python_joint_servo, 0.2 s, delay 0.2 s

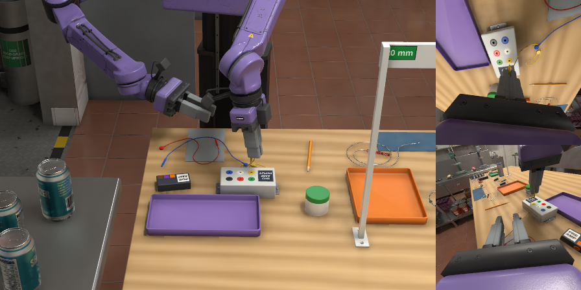R joints 69 35 86 90 -12 -25 91, 534 65 109, 17 95 -25, 98 -17 0, 22. L joints 112 -4 9 50 2 -73 116, 659 203 97, 3 17 -99, -98 18 0, 4. Torso joints 791. Camera 2001 423 979, -82 -19 -54, -22 98 0
right.servo_j([1.197, 0.614, 1.505, 1.570, -0.210, -0.431, 1.583])
right.gripper.move(0.022)
left.servo_j([1.951, -0.073, 0.150, 0.881, 0.034, -1.276, 2.025])
left.gripper.move(0.004)
torso.move(0.791)

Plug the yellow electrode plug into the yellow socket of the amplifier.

right.servo_j([1.197, 0.614, 1.505, 1.571, -0.210, -0.430, 1.583])
left.servo_j([1.903, -0.076, 0.137, 0.862, 0.023, -1.237, 2.012])
left.gripper.move(0.000)
